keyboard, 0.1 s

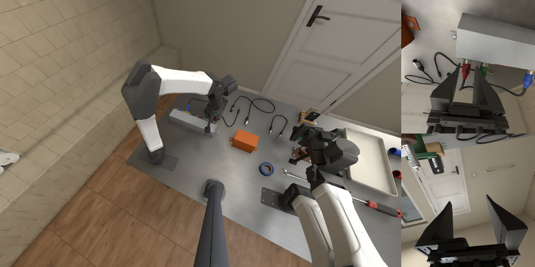R 446 485 311, 26 10 96, -97 4 25, 75. L 66 560 427, 15 94 31, -90 0 44, 33. Camera 630, 0 85 52, 100 0 0

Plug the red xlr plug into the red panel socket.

L> d2 f5 w4
